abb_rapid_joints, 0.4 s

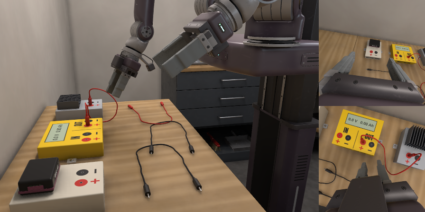R joints -11 17 52 104 -6 -23 -9, 433 -105 984, 47 14 -87, 43 -90 9, 31. L joints 46 -12 46 137 128 48 7, 349 300 1137, 80 -1 -60, -3 -100 -1, 94. Torso joints 843. Base. Camera 467 794 1215, -20 -93 -30, -98 21 0
T_ROB_R: MoveAbsJ [-11.3,16.5,52.4,104.2,-6.1,-22.6,-9.2], vmax, fine, tool0;
T_ROB_R: g_MoveTo 31.1;
T_ROB_L: MoveAbsJ [46.2,-12.1,46.4,137.4,127.6,48.0,7.2], vmax, fine, tool0;
T_ROB_L: g_MoveTo 94.0;
Set_torso [843.2];
Set_base [0.0,0.0,0.0];

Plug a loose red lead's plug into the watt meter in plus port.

T_ROB_R: MoveAbsJ [-0.7,26.0,31.7,112.4,-34.8,1.2,-11.7], vmax, fine, tool0;
T_ROB_L: MoveAbsJ [46.1,-12.1,46.4,137.4,127.7,47.9,7.2], vmax, fine, tool0;
Set_base [-0.2,0.1,0.0];
